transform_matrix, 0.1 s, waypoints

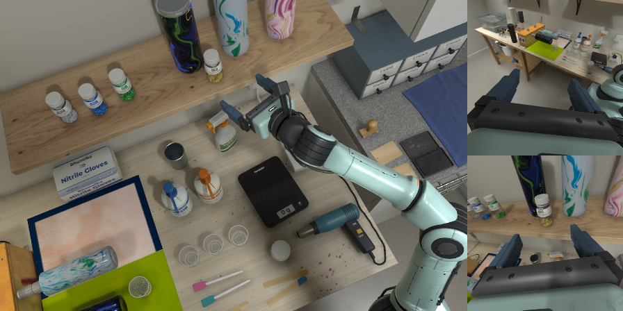R 113 -741 548, 29 -92 -28, -95 -30 0, 94. L 244 270 470, 48 -79 -38, -87 -47 -14, 94. Camera 265 -282 1290, -9 -40 -91, -92 38 -7
right matrix: 0.088 -0.954 0.287 0.113 -0.267 -0.300 -0.916 -0.741 0.960 0.004 -0.281 0.548; gripper: 0.094
left matrix: 0.072 -0.873 0.483 0.244 -0.401 -0.468 -0.787 0.270 0.913 -0.137 -0.384 0.470; gripper: 0.094

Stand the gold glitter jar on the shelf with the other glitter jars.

done
